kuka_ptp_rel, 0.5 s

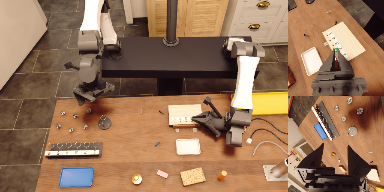R joints 3 5 96 53 98 -57, 440 -339 211, 44 -11 -89, -75 51 -43, 75. L joints 7 51 75 67 45 68, 441 102 71, -26 -68 -69, -93 38 -3, 8. Camera 937 -18 1008, -54 -10 -83, -6 100 -7

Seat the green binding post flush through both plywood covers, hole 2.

L: PTP_REL {A1 -0.01, A2 0.49, A3 -0.01, A4 0.04, A5 -0.96, A6 -0.24}
L: GRIP(0.0)
